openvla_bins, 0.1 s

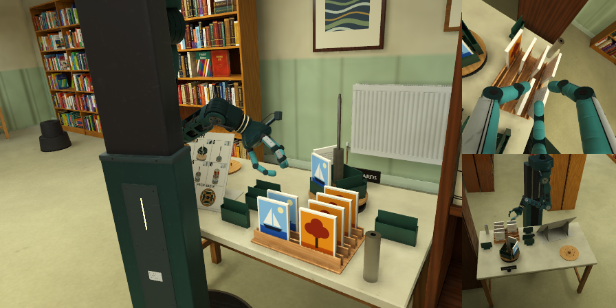R 142 36 997, 59 79 -18, -63 31 -71, 35, tips 0 -26 152, 23 13 152, -22 13 152. Base. Camera 1333, -8 -94 -32

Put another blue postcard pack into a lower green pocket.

128 134 129 127 128 127 62 128 128 128 128 128 128 128 128 128 128 128 128
